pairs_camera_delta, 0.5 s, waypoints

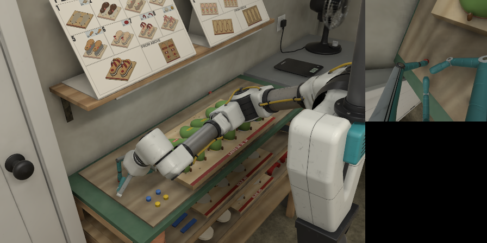R -206 193 1159, -45 44 78, 60 79 -10, 9, tips 0 0 200, 14 8 146, -14 8 146. Base. Camera 785, -5 -85 -53

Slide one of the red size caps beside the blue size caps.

position x=+64 y=+30 z=-47 rotation rx=-0.2 ry=+0.4 rz=-0.5 grip=+3 thumb thumb_x=+0 thumb_y=+6 thumb_z=-2 index index_x=+0 index_y=+0 index_z=+0 middle middle_x=+0 middle_y=+0 middle_z=+0 | base forward=+0 left=+0 turn_left=+0.0
